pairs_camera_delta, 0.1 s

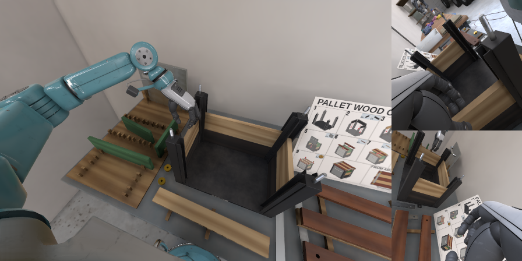R 573 122 187, 0 66 75, -49 -65 57, 19, tips 17 23 106, 17 71 107, 6 44 74. L -39 -29 498, 0 66 75, -95 -22 20, 25, tips 15 -27 125, 24 -67 125, 6 -67 125. Base. Head 20 49. Camera 560, 0 -66 -75

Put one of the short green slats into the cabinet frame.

R: position x=+0 y=+0 z=+0 grip=+1 thumb thumb_x=+0 thumb_y=+0 thumb_z=+0 index index_x=+0 index_y=+0 index_z=+0 middle middle_x=+0 middle_y=+0 middle_z=+0 | L: position x=-29 y=-13 z=+18 rotation rx=+0.0 ry=+0.5 rz=+0.6 thumb thumb_x=+0 thumb_y=+0 thumb_z=+0 index index_x=+0 index_y=+1 index_z=+0 middle middle_x=+0 middle_y=+0 middle_z=+0 | base forward=+0 left=+0 turn_left=+0.0 | head pan=-0.1 tilt=+0.0
